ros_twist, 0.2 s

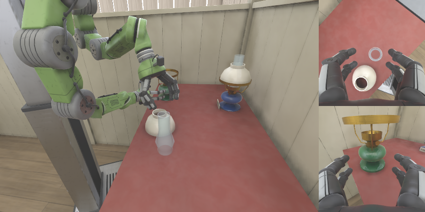R 395 114 878, 82 54 -17, 55 -84 0, 105, tips 19 -60 146, 18 61 146, -18 60 147, -18 -60 147. L 327 -283 1020, 21 -42 -88, -95 -28 -9, 74, tips 19 45 146, 18 -45 146, -18 -45 146, -18 45 146. Base. Camera 195 -755 1277, 21 85 -49, 96 -27 -5

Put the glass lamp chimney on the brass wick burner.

right_twist: {linear: {x: -0.001, y: -0.002, z: 0.001}, angular: {x: 0.00, y: 0.00, z: 0.00}}
right_gripper: {position: 0.105}
right_thumb: {thumb_x: 0.000, thumb_y: 0.000, thumb_z: 0.000}
right_index: {index_x: 0.000, index_y: 0.000, index_z: 0.000}
right_middle: {middle_x: 0.000, middle_y: 0.000, middle_z: 0.000}
right_ring: {ring_x: 0.000, ring_y: 0.000, ring_z: 0.000}
left_twist: {linear: {x: -0.019, y: -0.058, z: -0.031}, angular: {x: -0.22, y: 0.24, z: 0.58}}
left_gripper: {position: 0.074}
left_thumb: {thumb_x: 0.000, thumb_y: 0.000, thumb_z: 0.000}
left_index: {index_x: 0.000, index_y: 0.000, index_z: 0.000}
left_middle: {middle_x: 0.000, middle_y: 0.000, middle_z: 0.000}
left_ring: {ring_x: 0.000, ring_y: 0.000, ring_z: 0.000}
cmd_vel: {linear: {x: 0.000, y: 0.000}, angular: {z: 0.00}}
